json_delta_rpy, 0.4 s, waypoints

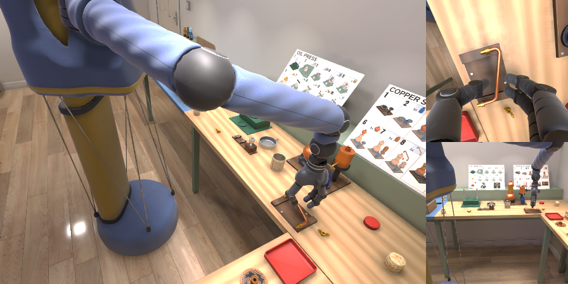R 843 -485 59, 2 1 -100, 98 18 2, 30, tips 0 -27 177, 15 26 178, -15 26 178. Base. Camera 488 -1093 765, 1 81 -59, 100 2 4

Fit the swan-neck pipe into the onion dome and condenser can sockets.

{"arm": {"position": {"x": 0.0, "y": 0.0, "z": -8.0}, "grip": 0.11, "thumb": {"thumb_x": 0.0, "thumb_y": 5.1, "thumb_z": -1.1}, "index": {"index_x": 0.0, "index_y": -4.0, "index_z": -0.6}, "middle": {"middle_x": 0.0, "middle_y": -4.0, "middle_z": -0.6}}}
